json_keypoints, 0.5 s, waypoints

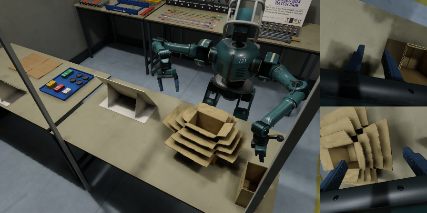R 466 -265 327, 33 33 -88, -7 -93 -37, 110. L 572 326 174, -6 28 -96, 99 11 -3, 36. Base. Camera 1374 221 1170, -62 -38 -69, -49 87 -4
{"right": {"points": [425.5, -304.8, 433.2, 470.0, -205.2, 351.3, 461.3, -325.2, 303.1]}, "left": {"points": [579.1, 292.5, 289.0, 600.1, 329.6, 173.3, 544.4, 323.3, 174.8]}, "base": [0.0, 0.0, 0.000]}

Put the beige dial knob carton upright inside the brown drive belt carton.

{"right": {"points": [425.5, -304.8, 432.7, 470.0, -205.2, 350.9, 461.2, -325.1, 302.7]}, "left": {"points": [631.3, 276.5, 301.8, 655.4, 313.2, 186.6, 599.5, 309.3, 187.3]}, "base": [0.1, 0.0, 0.000]}
